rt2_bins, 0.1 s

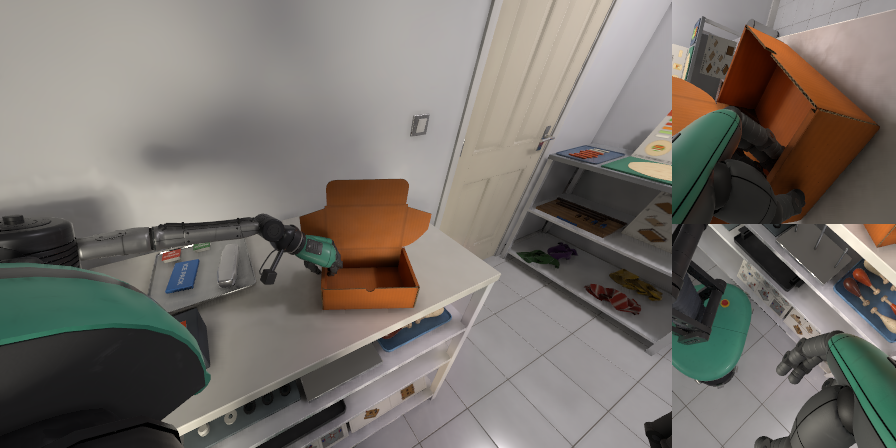R 348 -292 1044, -36 -30 -88, 20 90 -39, 60, tips 15 9 124, 24 85 125, 6 85 125, -9 41 66, -22 39 59. L 473 327 958, 36 16 -92, -42 91 -1, 16, tips 16 -30 124, 19 -60 126, 4 -61 125, -12 -59 122, -28 -56 109. Base. Head 32 33. Camera 88 47 1441, 70 44 -57, 52 -85 -1

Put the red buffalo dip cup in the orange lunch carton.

0 128 128 128 128 128 128 95 128 128 128 128 128 128 128 128 128 128 128 128 128 128 128 128 128 128 128 128 128 156 128 128 128 128 127 128 128 127 128 128 127 128 128 125 128 128 128 128 128 128
